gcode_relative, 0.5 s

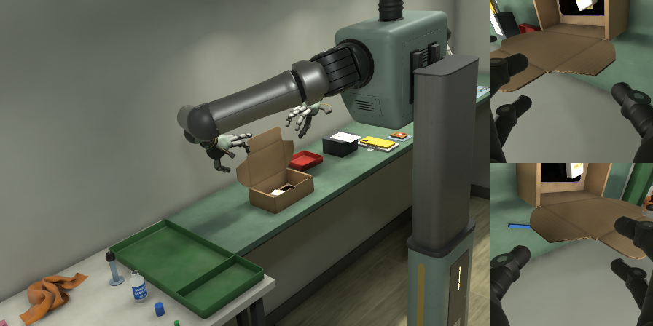R 582 -168 1068, 8 71 -70, -24 69 68, 126, tips 0 -50 145, 23 48 147, 0 103 128, -23 48 146. L 587 166 1071, 9 -72 -69, 24 69 -68, 126, tips 0 49 145, 23 -48 147, 0 -97 133, -23 -48 147. Base. Camera -737 1266 1798, 69 -60 -40, -69 -72 -11

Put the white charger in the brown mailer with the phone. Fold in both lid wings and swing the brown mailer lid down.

T1 G91 G1 X23.3 Y44.8 Z-9.4 A-0.4 B0.3 C-1.3 S126.1
T2 G91 G1 X17.6 Y-44.5 Z-8.6 A0.5 B0.8 C1.9 S126.0
T2 M100 (middle) 0.0 -5.7 -5.1
